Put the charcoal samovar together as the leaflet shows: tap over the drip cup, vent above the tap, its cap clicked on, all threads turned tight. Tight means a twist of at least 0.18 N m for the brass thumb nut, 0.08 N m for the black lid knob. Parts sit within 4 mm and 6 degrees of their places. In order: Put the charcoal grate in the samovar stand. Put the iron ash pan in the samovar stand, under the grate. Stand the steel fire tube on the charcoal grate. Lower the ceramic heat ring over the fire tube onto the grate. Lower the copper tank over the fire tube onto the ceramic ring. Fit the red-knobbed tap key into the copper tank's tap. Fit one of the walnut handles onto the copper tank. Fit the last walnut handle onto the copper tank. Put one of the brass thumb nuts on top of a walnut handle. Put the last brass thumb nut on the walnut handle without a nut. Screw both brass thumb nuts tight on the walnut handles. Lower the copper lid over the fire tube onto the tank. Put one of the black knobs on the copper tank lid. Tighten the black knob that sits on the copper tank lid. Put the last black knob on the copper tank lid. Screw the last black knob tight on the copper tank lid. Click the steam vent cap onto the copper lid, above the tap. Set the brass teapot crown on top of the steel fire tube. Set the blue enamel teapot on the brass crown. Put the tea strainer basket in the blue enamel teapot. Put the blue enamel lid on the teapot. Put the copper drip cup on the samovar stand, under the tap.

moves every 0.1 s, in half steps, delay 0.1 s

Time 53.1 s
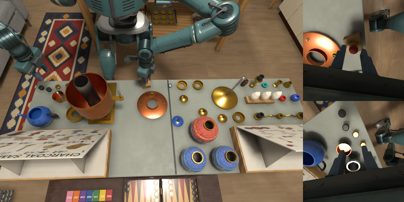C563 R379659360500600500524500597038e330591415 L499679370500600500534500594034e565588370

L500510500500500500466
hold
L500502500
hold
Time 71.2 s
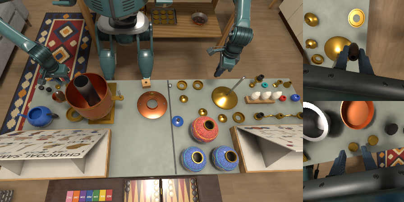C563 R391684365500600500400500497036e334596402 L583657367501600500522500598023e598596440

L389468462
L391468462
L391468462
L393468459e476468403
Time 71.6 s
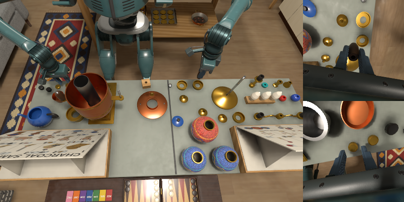C563 R391684365500600500400500497036e334596401 L559649359501600500522499597023e598592422

L392468457
L392466457498500500500
L391468460
L393468461
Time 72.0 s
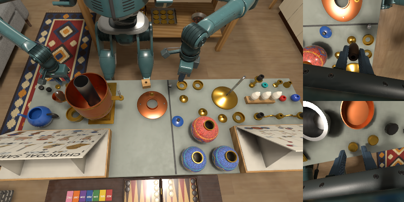C563 R391684365500600500400500497036e334596402 L535642350501600500522500598023e590585399

L393466459
L393466459e424466421
L393468459
L393466459
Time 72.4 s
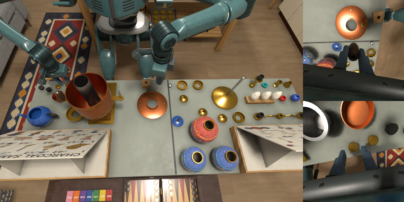C563 R391684365500600500400500497036e334596401 L511635341501600500522499597023e574578379

L395468461
L399468462
L416474467
L438480475
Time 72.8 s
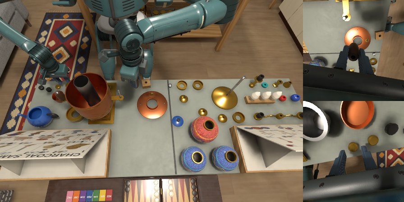C563 R391684365500600500400500497036e334596401 L488627332501600501522499597023e553574366

R500500500 L461488485
L478492492
L491496496
hold
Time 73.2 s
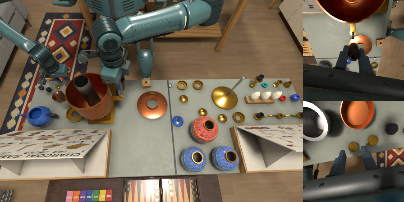C563 R391684365500600500400500497036e334596401 L478624328501600500522500597023e543572363

hold
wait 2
L486510501498500498500
L476520501497500494500
L482524501
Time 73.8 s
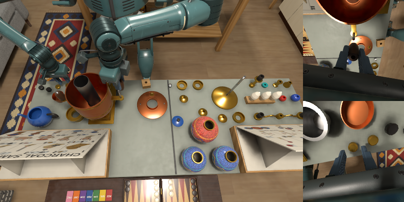C563 R391684365500600500400500497036e334596401 L476625328501600499522501597023e542573362

L494524499
L500518500
L500510500
L500506500
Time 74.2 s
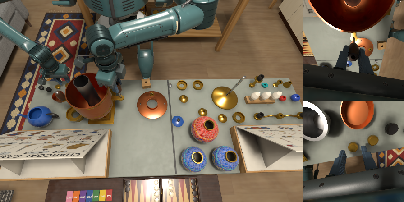C563 R391684365500600500400500497036e334596401 L474630328503600499522501597023e539574361

hold
hold
hold
L500514500
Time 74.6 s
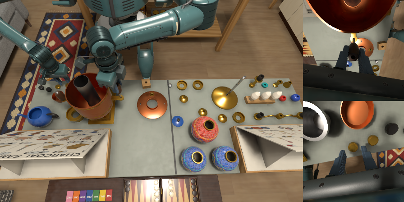C563 R391684365500600500400500497036e334596401 L474631328503600499522501597023e539575361

L500530500e500506498
L500540500
L500542500
L500540498
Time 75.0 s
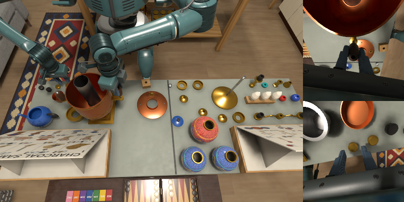C563 R391684365500600500400500497036e334596401 L474637328503600499522501597023e539576360

L500532498
L500520500
L500510502
L500504500
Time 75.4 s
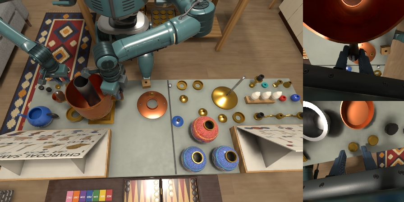C563 R391684365500600500400500497036e334596401 L474643328503600499522501597023e539580360

hold
hold
R502516500 L500504500500500500513
R502530500
R500530500
